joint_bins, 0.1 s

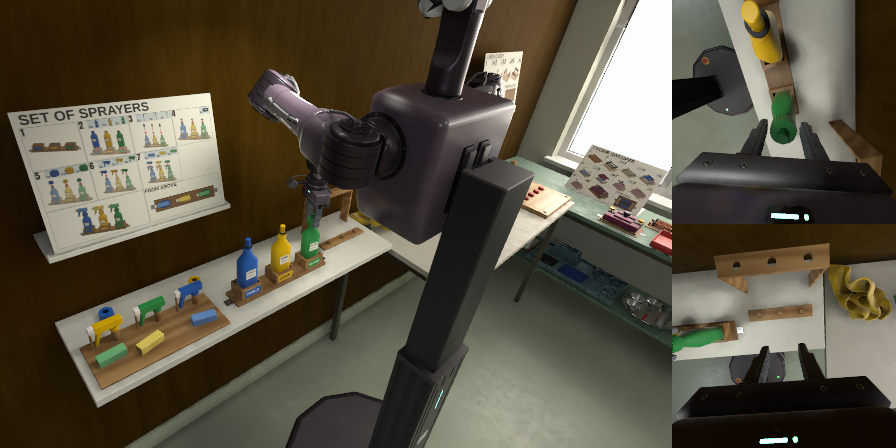R joints 103 71 -123 121 -62 -15 137, 413 -300 1052, 18 0 -98, -1 -100 0, 40. L joints 95 -9 -125 79 -55 11 -108, 433 -73 990, -1 0 -100, 95 -31 -1, 46. Torso joints 918. Base. Camera -351 731 1691, 55 -65 -53, -70 -70 13

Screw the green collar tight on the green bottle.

128 128 128 128 128 128 128 93 124 131 134 127 122 122 155 106 128 128 128 128
